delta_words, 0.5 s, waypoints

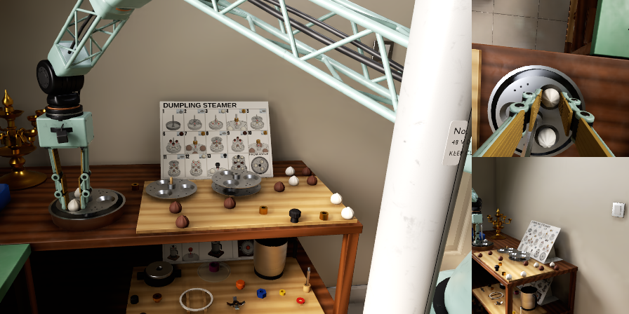R -436 472 984, 0 100 0, -99 0 -12, 36. Camera 546, 1 32 95, 100 -3 0

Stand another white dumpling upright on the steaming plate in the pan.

R right 0 tipaway 0 open 24
